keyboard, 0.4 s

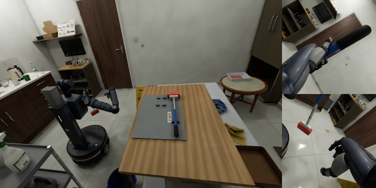R -560 915 1484, -7 99 7, -69 -10 72, 41, tips 15 8 124, 15 85 125, 7 43 74, -10 40 66, -21 39 60. L -838 778 1598, 72 -28 63, 68 11 -73, 0, tips 64 -97 78, 22 -39 61, 6 -39 52, -12 -37 47, -28 -35 52. Base. Camera 1583, -7 51 86, 99 14 0

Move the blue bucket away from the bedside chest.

B 6 0 -2.5
